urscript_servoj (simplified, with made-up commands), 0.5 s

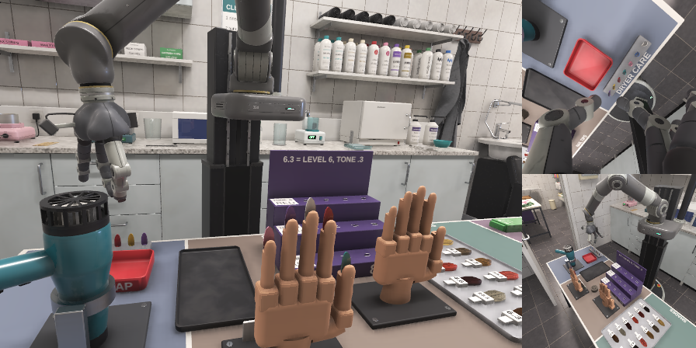R joints 23 55 -48 105 39 63 47, 340 -435 161, 3 10 -99, -96 -27 -5, 25, tips 0 -25 175, 30 124 157, 0 23 178, -30 122 159. Torso joints 898. Camera 998 -436 342, -86 45 -22, 45 89 5
servoj([0.4010, 0.9587, -0.8407, 1.8255, 0.6830, 1.0994, 0.8119])
rq_move(212)
set_thumb([0.000, -0.025, 0.175])
set_index([0.030, 0.124, 0.157])
set_middle([0.000, 0.023, 0.178])
set_ring([-0.030, 0.122, 0.159])
set_torso([0.898])

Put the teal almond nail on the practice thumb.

servoj([0.5452, 1.1715, -0.8357, 1.6764, 0.7634, 1.2500, 1.0972])
set_ring([-0.030, 0.125, 0.157])
